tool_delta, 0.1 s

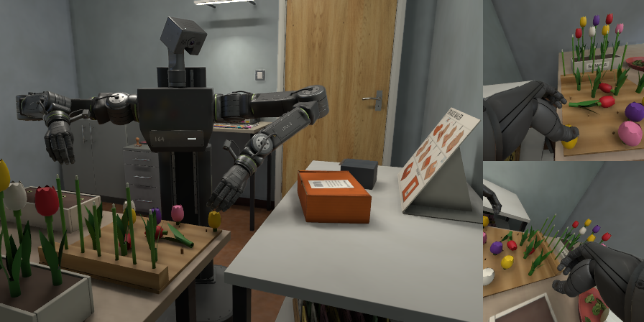R -469 215 943, 25 95 -18, 32 -26 -91, 18, tips 13 24 104, 18 54 105, 3 55 106, -10 55 102, -23 57 92. L -75 315 884, -59 80 -4, 8 10 99, 46, tips 13 -10 105, 17 -69 105, 4 -68 105, -10 -69 102, -23 -71 92. Base. Camera 413, 0 23 97, 100 0 0

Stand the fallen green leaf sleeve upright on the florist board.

R500500500t500500500i500500500m500500500l500500500 L533473509502459518499t500500500i500500500m500501500r500501500l499500500 B500500500
